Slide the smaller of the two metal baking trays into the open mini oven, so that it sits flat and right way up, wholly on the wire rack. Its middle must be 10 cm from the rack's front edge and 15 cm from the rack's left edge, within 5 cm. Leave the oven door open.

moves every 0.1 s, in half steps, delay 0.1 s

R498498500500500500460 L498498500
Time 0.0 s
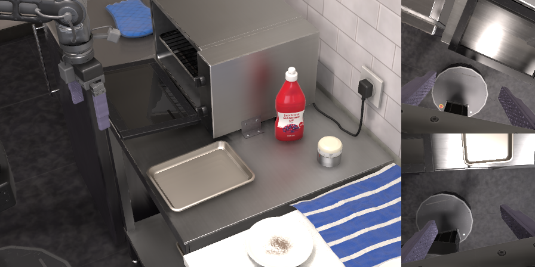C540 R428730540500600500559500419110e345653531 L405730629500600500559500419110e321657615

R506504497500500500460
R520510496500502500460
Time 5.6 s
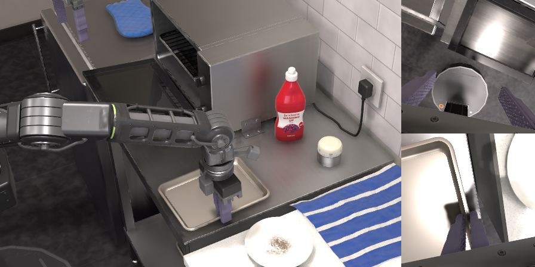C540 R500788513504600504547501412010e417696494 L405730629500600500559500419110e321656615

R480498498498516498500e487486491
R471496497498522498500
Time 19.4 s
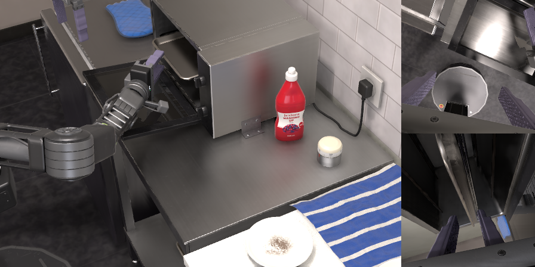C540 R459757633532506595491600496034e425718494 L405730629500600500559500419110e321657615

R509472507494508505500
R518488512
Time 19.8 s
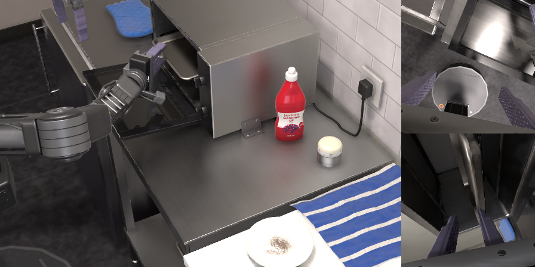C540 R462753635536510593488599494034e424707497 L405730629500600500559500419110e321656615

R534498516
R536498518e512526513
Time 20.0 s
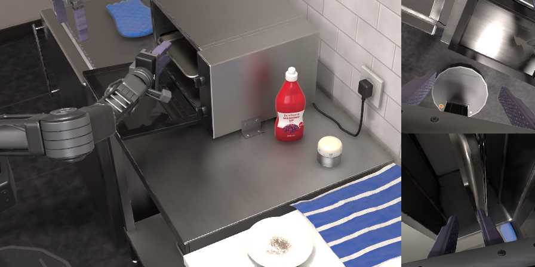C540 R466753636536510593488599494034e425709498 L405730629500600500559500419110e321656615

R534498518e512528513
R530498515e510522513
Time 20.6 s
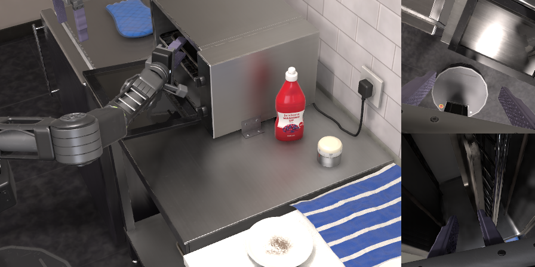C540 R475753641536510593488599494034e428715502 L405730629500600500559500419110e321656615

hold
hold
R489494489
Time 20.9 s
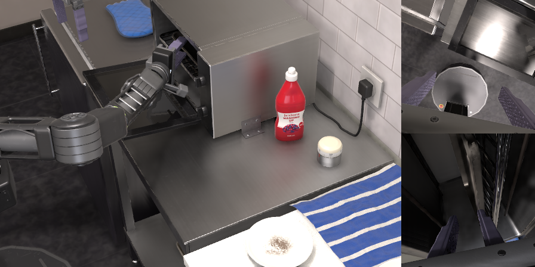C540 R475753641536510593488599494034e428715502 L405730629500600500559500419110e321656615

R477492476
R459488458e480476462
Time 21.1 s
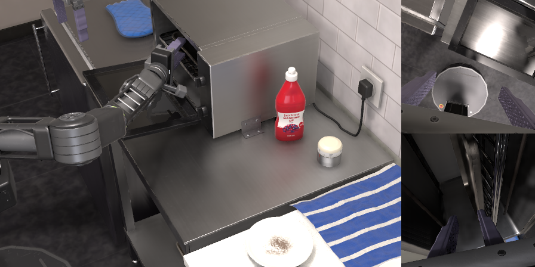C540 R474752639536510593488599494034e427715501 L405730629500600500559500419110e321656615

R443486442e467468443
R436482431e459466438
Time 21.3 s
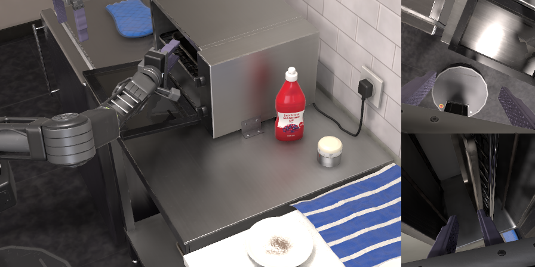C540 R469751634536510593488599494034e425712497 L405730629500600500559500419110e321656615

R431482425e450468435
R431484427e444470436
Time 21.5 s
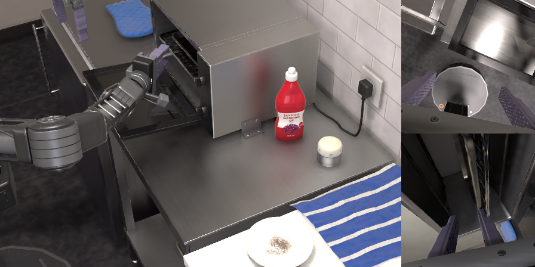C540 R462749626536511593488599493034e420707490 L405730629500600500559500419110e321656615

R438484437e445476442
R455488455
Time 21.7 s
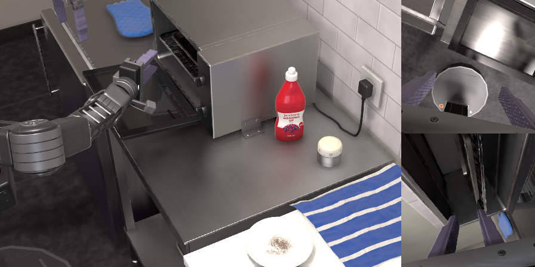C540 R455748618536511593488599493034e414703483 L405730629500600500559500419110e321656615

R471492473502500500500
R484496488
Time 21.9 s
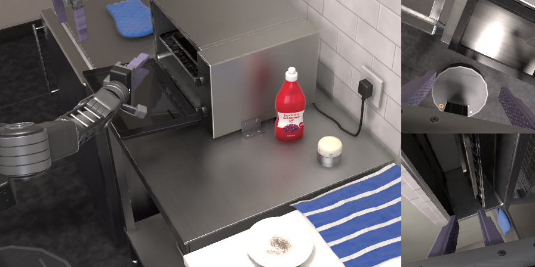C540 R451747613536511593488599493034e409700478 L404730629500600500559500419110e321656615

hold
hold
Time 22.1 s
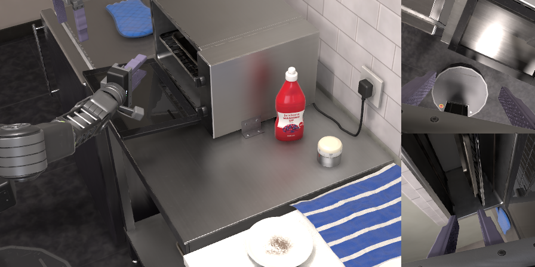C540 R450747612536510593487599494034e407700477 L405730629500600500559500419110e321656615

hold
hold
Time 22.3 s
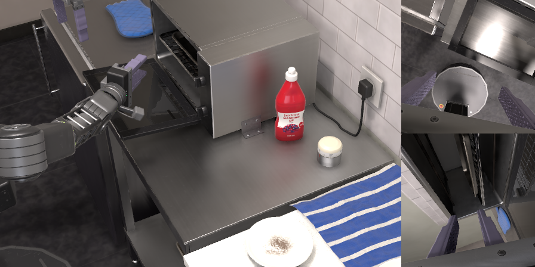C540 R450747612536510593488599494034e407700477 L405730629500600500559500419110e321656615

hold
hold
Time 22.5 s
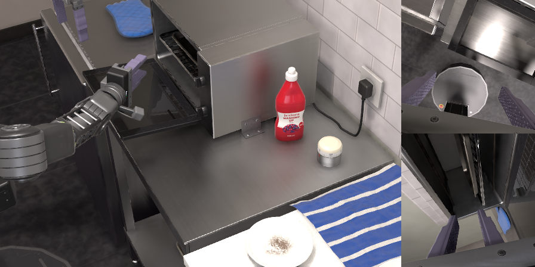C540 R450747612536510593488599494034e407700477 L405730629500600500559500419110e321656615

hold
hold
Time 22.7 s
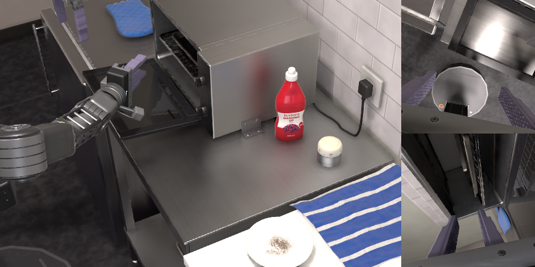C540 R450747612536510593488599494034e407700477 L405730629500600500559500419110e321656615

hold
hold
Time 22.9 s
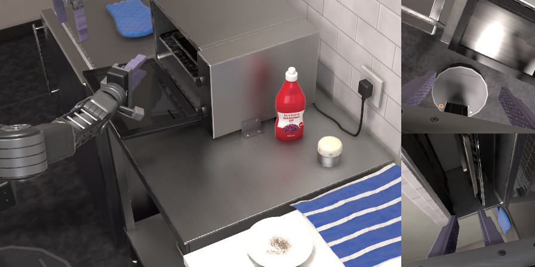C540 R450747612536510593488599494034e407700477 L405730629500600500559500419110e321656615

done
